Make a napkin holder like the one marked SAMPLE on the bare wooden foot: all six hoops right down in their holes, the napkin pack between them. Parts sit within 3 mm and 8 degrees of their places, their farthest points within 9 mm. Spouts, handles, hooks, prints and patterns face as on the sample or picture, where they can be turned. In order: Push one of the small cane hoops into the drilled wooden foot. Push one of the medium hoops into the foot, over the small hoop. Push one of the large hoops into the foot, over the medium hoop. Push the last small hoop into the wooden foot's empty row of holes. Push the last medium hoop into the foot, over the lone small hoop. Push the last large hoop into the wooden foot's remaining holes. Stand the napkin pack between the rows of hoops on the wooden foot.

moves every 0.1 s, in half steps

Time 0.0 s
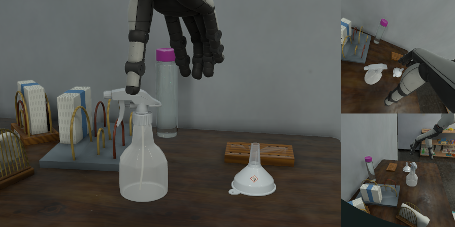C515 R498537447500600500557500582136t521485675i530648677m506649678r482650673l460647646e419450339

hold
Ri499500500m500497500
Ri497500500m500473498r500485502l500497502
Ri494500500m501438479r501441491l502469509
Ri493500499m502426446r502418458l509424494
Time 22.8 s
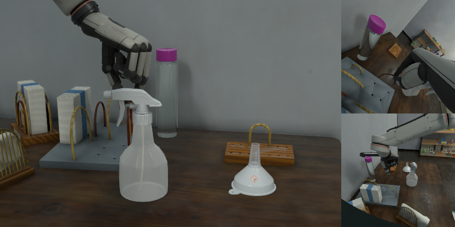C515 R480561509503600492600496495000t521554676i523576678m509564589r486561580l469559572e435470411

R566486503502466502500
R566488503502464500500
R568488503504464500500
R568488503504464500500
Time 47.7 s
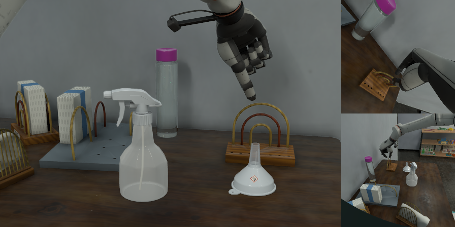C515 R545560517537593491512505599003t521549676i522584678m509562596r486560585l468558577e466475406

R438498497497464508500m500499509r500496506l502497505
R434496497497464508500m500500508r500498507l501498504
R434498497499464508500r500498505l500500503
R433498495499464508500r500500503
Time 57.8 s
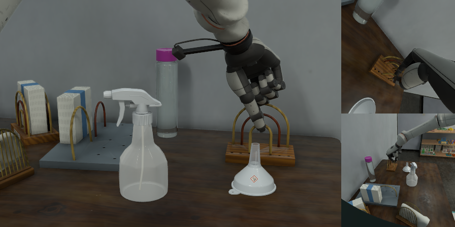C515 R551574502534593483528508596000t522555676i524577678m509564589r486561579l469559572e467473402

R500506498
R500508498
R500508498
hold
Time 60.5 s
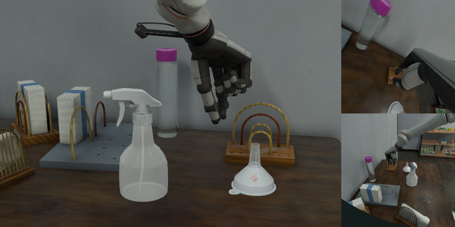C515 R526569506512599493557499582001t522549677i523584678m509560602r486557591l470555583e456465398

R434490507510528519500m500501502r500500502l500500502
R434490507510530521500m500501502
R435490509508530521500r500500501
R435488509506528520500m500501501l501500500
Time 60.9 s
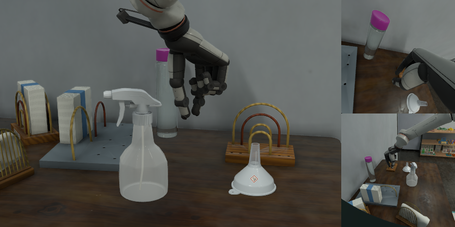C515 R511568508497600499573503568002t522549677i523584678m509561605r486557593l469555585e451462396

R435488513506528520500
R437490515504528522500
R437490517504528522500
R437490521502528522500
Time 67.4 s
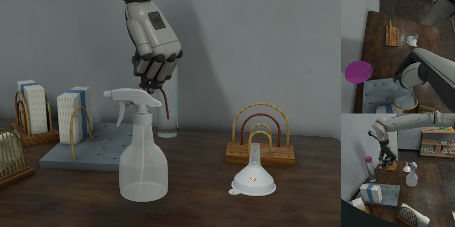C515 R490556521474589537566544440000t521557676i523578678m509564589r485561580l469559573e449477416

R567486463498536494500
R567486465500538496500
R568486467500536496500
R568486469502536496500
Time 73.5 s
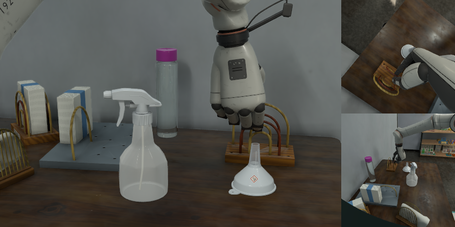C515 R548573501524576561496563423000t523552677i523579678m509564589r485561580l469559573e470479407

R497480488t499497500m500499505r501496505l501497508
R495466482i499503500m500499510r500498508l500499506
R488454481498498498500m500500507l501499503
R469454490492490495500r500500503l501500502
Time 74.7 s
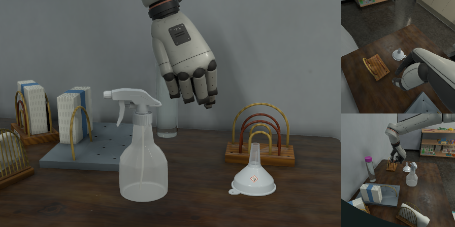C515 R517559501520587545537536414002t521549677i522584678m509562605r486557594l470556584e451469406

R427492512479472492500
R427490512479470492500
R429490512479470492500
R427490512479470494500
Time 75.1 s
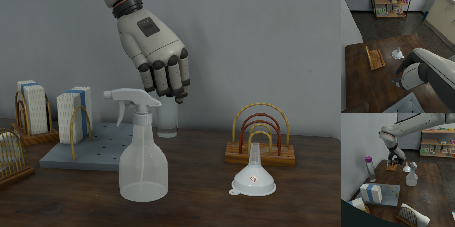C515 R501557504518592535558519420002t521549677i522584678m509562605r486557594l470556584e443468408

R429492512482472495500
R429490512482470495500
R427490512482468495500
R429490510482470497500
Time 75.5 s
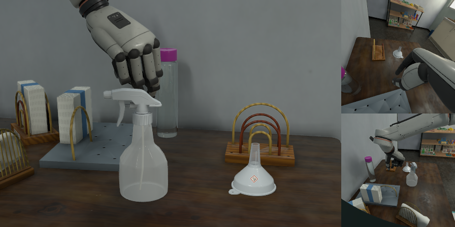C515 R485556506515596524575505434002t521549677i522584678m509562605r486557594l470556584e436469409

R429492510482470497500
R431492511482470497500
R427490512482468499500
R427490512482468501500
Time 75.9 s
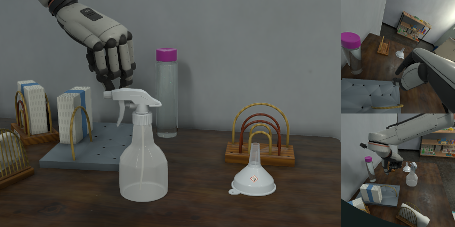C515 R468554508512598513588495453002t521549677i522584678m509562605r486557594l470556584e430469410

R431490511484468501500
R433494511484470503500
R436496509486472503500
R446504508488476503500
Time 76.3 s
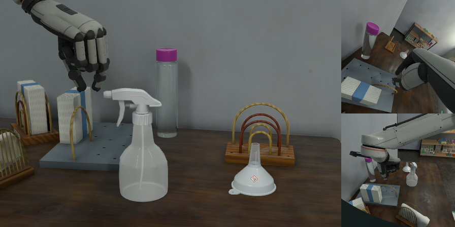C515 R453553511509600503597492475002t521549677i522584678m509562605r486557594l470556584e424470411

R458512505492482503500
R478518502496490502500
R494514498498496502500
R500506498500498502500
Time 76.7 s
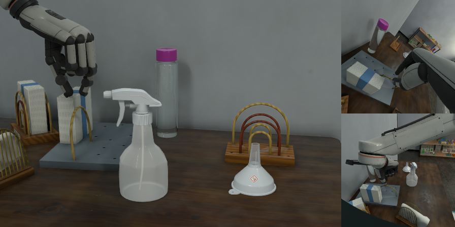C515 R447557512508600499598492485002t521549677i522584678m509562605r486557594l470556584e422472412

R500500496
R500498496
hold
hold
R502504498
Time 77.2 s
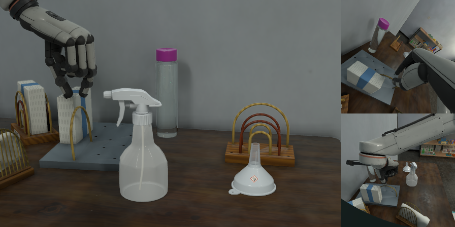C515 R447557511508600499599492485002t521549677i522584678m509562605r486557594l470556584e422471412

R502512498
R502526498
R504532496
R504528496
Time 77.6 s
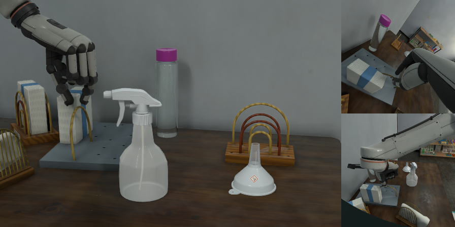C515 R448562511508600499599492485002t521549677i522584678m509562605r486557594l470556584e422473413

R502518498
R500508498502500502500
hold
hold
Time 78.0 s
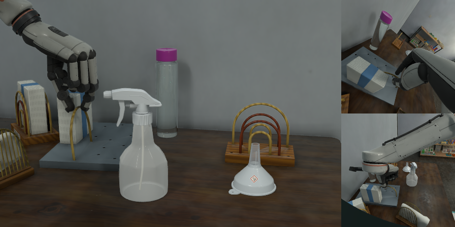C515 R448565512507600500599493485002t521549677i522584678m509562605r486557594l470556584e422473414

hold
hold
hold
R502498496
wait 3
Rt500506500i500496500
R500502498
Rt500506500i501495500
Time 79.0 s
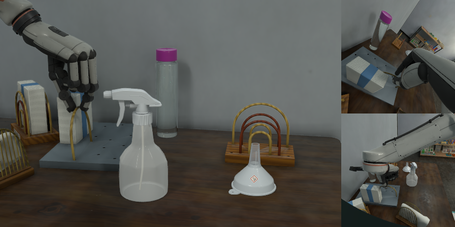C515 R448565511507600500599493485000t521553677i523581678m509562605r486557594l470556584e423473414

Rt500505500i501495500
Rt500501500i500499500
Rt501505498i501496498m500500499r500500499l500500499
Rt501509496i501491496m500499495r500500496l500500496
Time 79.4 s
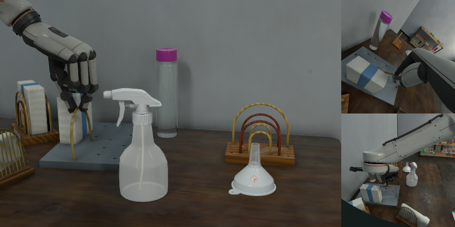C515 R448566511507600500599493485000t521555677i523579678m509562605r486557593l470556584e423473414

Rt501511496i502489496l501501496
Rm500500495r500500496l501501496
Rm500500495r500500496l501501497
R502496498r500501496l501501497
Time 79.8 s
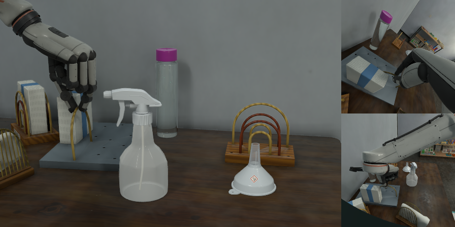C515 R448566511507600500599493485000t522556676i523578678m509562598r486557588l470557579e422473414

R504492498500502502500m500500496r500501496l500501497
R506486496500502504500m500500496r500501496l500501497
R510480495501504508500
R512474495503506510500m500500496r499501496l500501497
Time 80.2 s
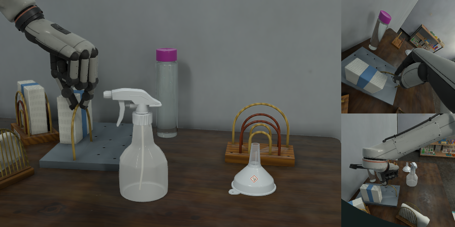C515 R449563511504600500598496483000t522556676i524578678m509562594r486558583l470558575e424472413

R512466497503504508500
R516458497500498504500m500501497r500502498l500501498
R538460493500488502500
R562468491500476502500m500502498r500502499
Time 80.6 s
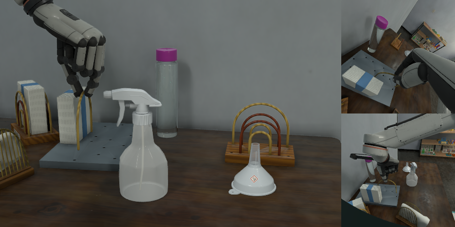C515 R453556511500600500599500485000t521556676i524578678m509563590r486560580l469559572e427469409

R577474490500468500500
R585476489500464500500
R585478489502464500500
R585478489502464500500
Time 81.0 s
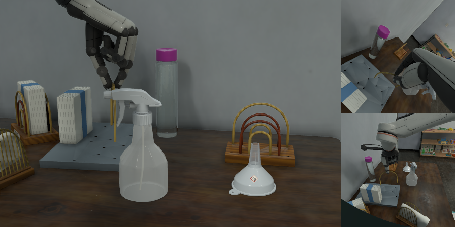C515 R471551509499600500599501511000t521556676i524578678m509564589r486561580l469559572e433462400

R583480490502462498500
R585478489502464498500
R585478487502464500500
R585478487504464500500
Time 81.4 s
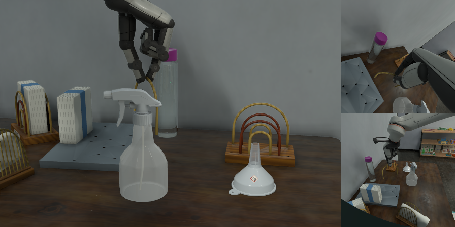C515 R489547507499600499592501538000t521556676i524578678m509564589r486561580l469559572e439458392

R587478489504464500500
R585478489502464498500
R585478489502464498500
R587478489504464500500
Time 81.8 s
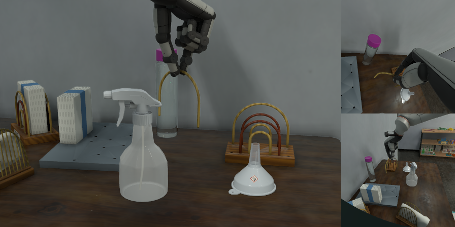C515 R508543505500600499578501563000t521556676i524578678m509564589r486561580l469559572e446457388

R585480489504464500500
R587478489502464500500t502510497i501491497
R586480491502464500500
R588480491502464500500
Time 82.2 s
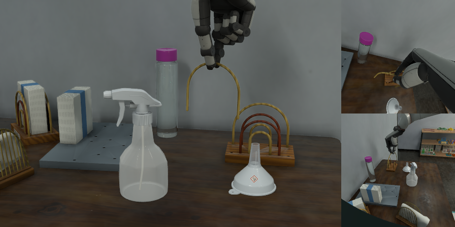C515 R527539504500600499558501582000t522556676i523578678m509564589r486561580l469559572e455460389

R585482489502466500500
R585486489502464502500
R579508490502466502500
R570536493502470502500
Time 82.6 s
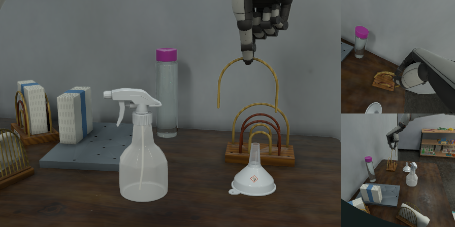C515 R545537502500600499534501594000t522556676i523578678m509564589r486561580l469559572e468468394

R546562494502480500500
R522578496502492500500
R504572496502498500500
R500560498
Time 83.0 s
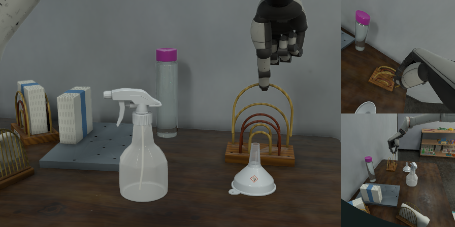C515 R552552501499600499525501597000t522556676i523578678m509564589r486561580l469559572e476474397

R498540498
R498524498
R498508498
hold
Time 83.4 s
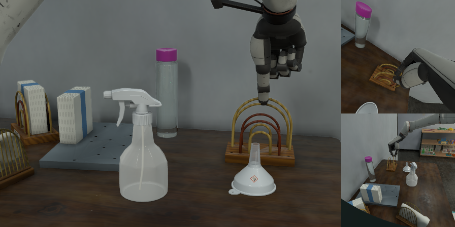C515 R552559501499600499525501597000t522556676i523578678m509564589r486561580l469559572e476475397

hold
hold
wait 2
R498498500
hold
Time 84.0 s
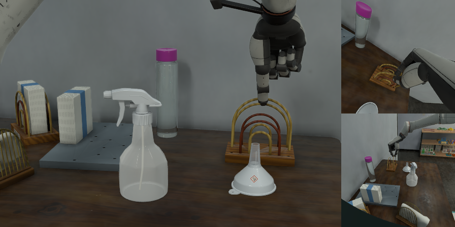C515 R552559501500600500525501597000t522556676i523578678m509564589r486561580l469559572e476475397

hold
R498498498
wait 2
R498502498
R498506496502502498500
R498508494504504498500
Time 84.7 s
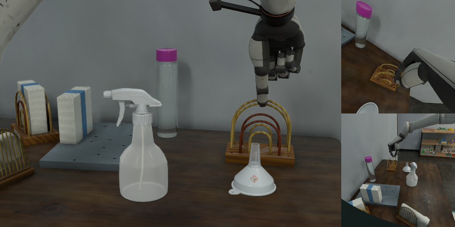C515 R551560501500600500526500597000t522556676i523578678m509564589r486561580l469559572e475475397

R498506494504502498500
R498504496
hold
hold
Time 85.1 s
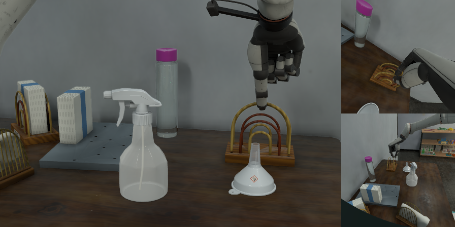C515 R551561501501600501526498596000t522556676i523578678m509564589r486561580l469559572e475473396

R500500498502502500500
R500502498
R498504498502500500500
R498506498
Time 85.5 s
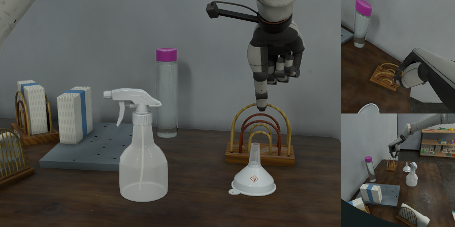C515 R551562501501600503527497596000t522556676i523578678m509564589r486561580l469559572e475473396

R500508498
R500508498
hold
R498502498
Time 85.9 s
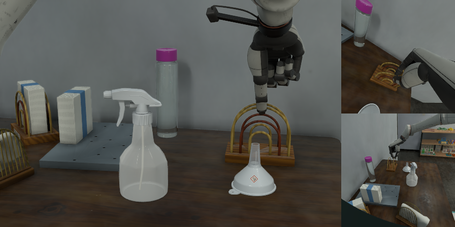C515 R551564501501600503527497596000t522556676i523578678m509564589r486561580l469559572e475474396

Rt503510497
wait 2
R500502498
R500508498
R498512498
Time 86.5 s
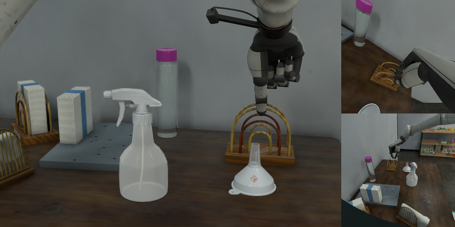C515 R551565501501600503527497596000t522556676i523578678m509564589r486561580l469559572e475474396

R498512498
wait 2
Rt502507498i501493498
R500500498t500503499i500498499
Rt500499500i500501500
R498498498t500499500i500501500
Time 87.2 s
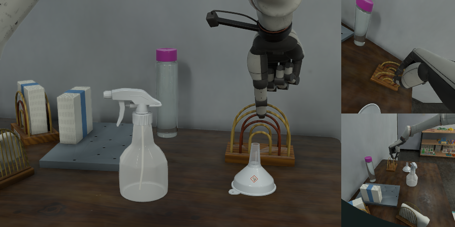C515 R551566501501600503527497596000t522555676i523580678m509564589r486561580l469559572e475474396

R498490498t500498500i500502500
R500478498t501498500i500502500
R500462498t500493500i499506500m500499502r500499502l500499502
R494450500t500488500i498511500m500500503r500498506
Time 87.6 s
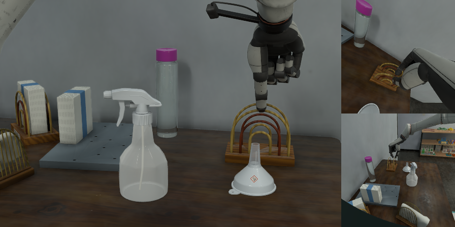C515 R551560501501600503527497596003t522550676i523584678m509564590r486560581l469559573e475473396

R469452508500500502500t499484500i498516500m500500507r500498505l501497507
R437464519500498504500t500483500i499517500m500496509r500498509l501499504
R416478527500498506500t500483500i500517500m500498510l501498507
R408488529501498508500t500483500i500517500m499502505r500499506l501499506
